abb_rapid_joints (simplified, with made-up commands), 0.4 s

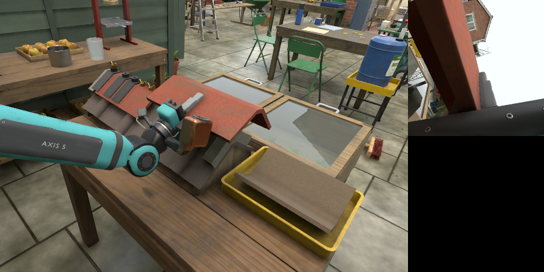R joints 15 -5 127 -12 -54 102, 733 -143 304, 93 -7 36, -36 2 93, 12. Base. Camera 216 -544 618, 68 49 -55, 62 -78 6
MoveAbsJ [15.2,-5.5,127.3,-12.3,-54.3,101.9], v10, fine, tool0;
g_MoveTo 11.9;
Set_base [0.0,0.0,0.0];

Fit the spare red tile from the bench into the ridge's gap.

MoveAbsJ [1.3,0.2,122.0,2.4,-55.5,88.0], v300, fine, tool0;
g_MoveTo 0.0;
Set_base [0.0,0.1,0.0];
